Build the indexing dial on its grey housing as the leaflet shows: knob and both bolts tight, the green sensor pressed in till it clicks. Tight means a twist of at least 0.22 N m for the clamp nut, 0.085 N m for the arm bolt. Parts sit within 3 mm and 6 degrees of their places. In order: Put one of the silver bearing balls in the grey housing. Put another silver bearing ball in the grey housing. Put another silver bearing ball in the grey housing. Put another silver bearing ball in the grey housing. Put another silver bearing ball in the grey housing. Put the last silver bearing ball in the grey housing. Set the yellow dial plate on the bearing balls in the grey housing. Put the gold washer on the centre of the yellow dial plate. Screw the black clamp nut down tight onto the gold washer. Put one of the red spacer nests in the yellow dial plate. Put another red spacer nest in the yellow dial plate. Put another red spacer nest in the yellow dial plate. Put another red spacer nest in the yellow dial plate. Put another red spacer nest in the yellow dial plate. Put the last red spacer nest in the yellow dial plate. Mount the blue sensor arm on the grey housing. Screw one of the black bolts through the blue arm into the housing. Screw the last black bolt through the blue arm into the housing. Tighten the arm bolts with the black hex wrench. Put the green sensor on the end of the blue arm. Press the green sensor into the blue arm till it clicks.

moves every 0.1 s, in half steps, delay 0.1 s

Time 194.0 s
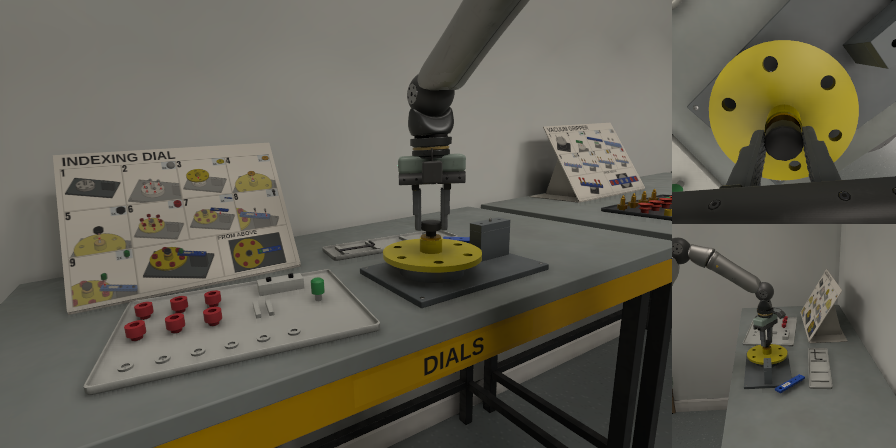C513 R543542413500600500596500472034e572442337

R500500500500604500500
R500500500499604498500
R500500500499604498500
R500500500499604498500
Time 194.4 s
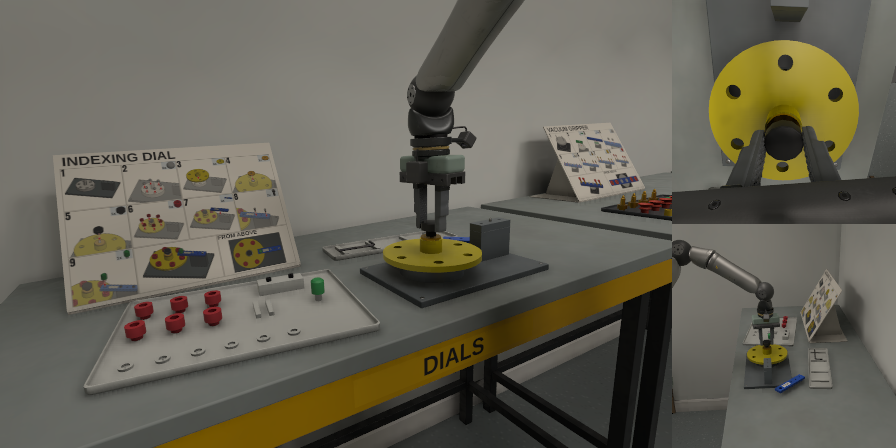C513 R543542413500600500547500412034e566446334

R500500500499604498500
R500500500500598500500
R500500500500560500500
R500500500500520500500
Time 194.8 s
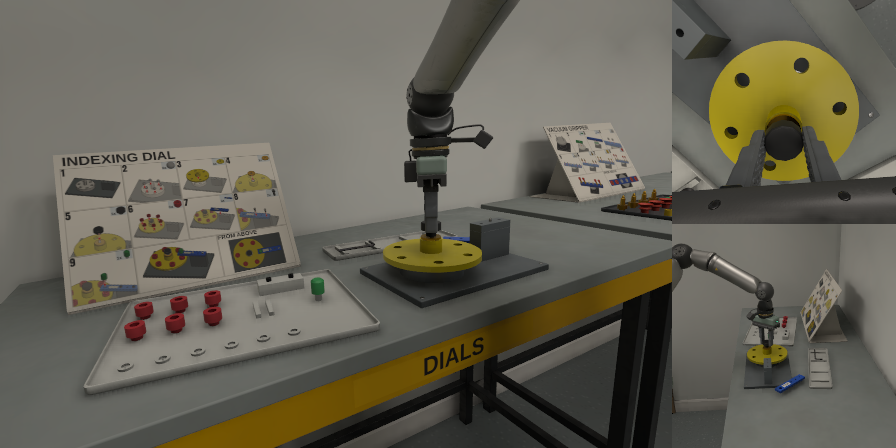C513 R543542413500600500466500406034e558451330

hold
hold
R500500500500500500511
hold
